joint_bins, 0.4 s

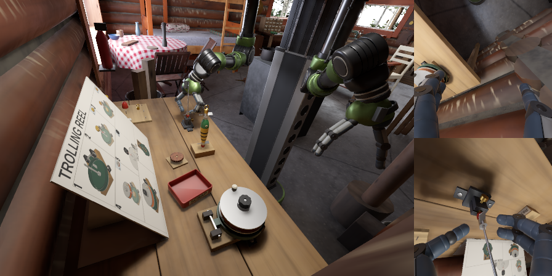R joints -23 -11 110 -31 -77 -80, 469 -86 911, 33 33 -88, -43 89 18, 42, tips 0 -30 130, 12 29 131, -12 29 130. L joints 35 -11 133 -43 -106 -96, 308 471 1033, 20 17 -96, -66 75 -1, 126, tips 0 75 145, 12 -74 147, -12 -74 147. Torso joints 736. Base. Camera 826 556 1318, -48 -65 -59, -83 54 9

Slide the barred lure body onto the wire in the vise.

156 114 158 140 126 96 84 128 128 128 128 128 128 128 128 128 128 128 128 128 128 128 255 128 128 128 128 128 128 128 128 128 128 128 128 128
